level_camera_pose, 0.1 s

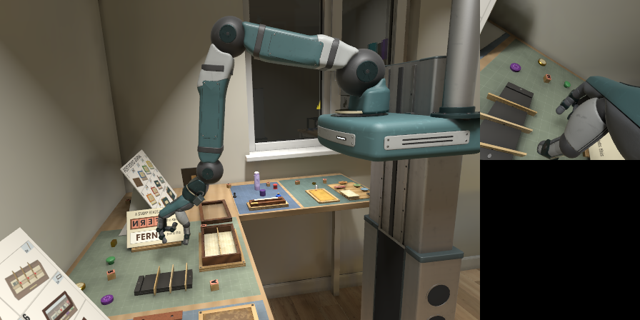R -219 402 788, -4 100 -6, -99 -3 17, 35, tips 15 9 124, 16 74 126, 6 44 75. Base. Camera 503, -1 21 98, 100 5 0
R445601447496600494401497517035t500500500i500500500m500500500 B500500500

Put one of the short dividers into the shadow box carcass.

R437601439496599485403499523022t500511500i500495500
